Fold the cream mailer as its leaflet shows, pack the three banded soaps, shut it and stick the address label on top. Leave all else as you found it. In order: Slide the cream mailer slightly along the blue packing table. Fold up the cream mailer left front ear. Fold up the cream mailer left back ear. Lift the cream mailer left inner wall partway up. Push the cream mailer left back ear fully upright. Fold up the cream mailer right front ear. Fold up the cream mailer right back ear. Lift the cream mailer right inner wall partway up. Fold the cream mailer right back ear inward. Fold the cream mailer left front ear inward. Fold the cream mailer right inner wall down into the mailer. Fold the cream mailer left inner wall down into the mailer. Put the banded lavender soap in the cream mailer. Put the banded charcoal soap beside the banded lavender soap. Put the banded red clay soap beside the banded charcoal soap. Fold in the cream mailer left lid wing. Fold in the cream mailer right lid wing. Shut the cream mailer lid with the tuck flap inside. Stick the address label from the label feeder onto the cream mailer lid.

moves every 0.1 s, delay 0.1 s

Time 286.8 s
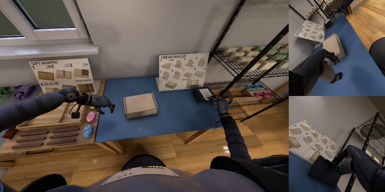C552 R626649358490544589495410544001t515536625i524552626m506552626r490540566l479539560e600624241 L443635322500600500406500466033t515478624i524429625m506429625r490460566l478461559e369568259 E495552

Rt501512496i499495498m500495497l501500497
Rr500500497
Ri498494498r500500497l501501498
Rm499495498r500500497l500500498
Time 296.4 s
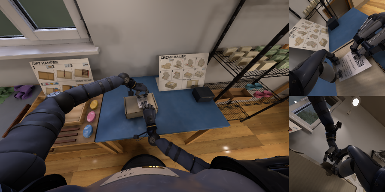C552 R500642339481534592492406533020t515528624i524563625m506563626r490540566l479539559e578633244 L496647362500600501405500469021t516471623i523435624m506433624r490460563l479461557e417583303 E495552

Lr500500501
hold
Lr500500501
hold
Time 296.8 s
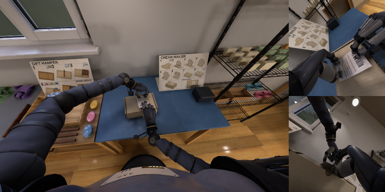C552 R500642338481534592492406533020t515528624i524563625m506563626r490540566l479539559e578633243 L496647362500600501405501469022t516471622i523435624m506433624r490460564l479460558e417583303 E495552

Lt499506502l500501501
R500501500t499501500
R501501500t500501500
R501501500t500502501
Rt500502500 Li501495501m500497501
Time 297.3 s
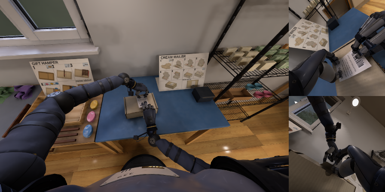C552 R500642338481534592492406533019t515529624i524563625m506563626r490540566l479539559e578633243 L496647362500600501405500469023t516471623i523434624m506432624r490460565l478461559e417583303 E495552

R500502501
hold
R500501501
hold
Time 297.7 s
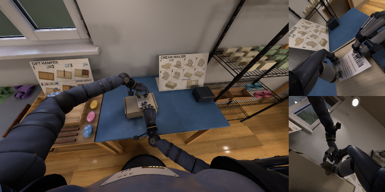C552 R500642338481534592492406533017t515531624i524563625m506563626r490540566l479539559e578633243 L496647362500600501405500469023t516471623i523433624m506432624r490460565l478461559e417583303 E495552

hold
R500501500499500500500
R501501497498500500500
R502501493
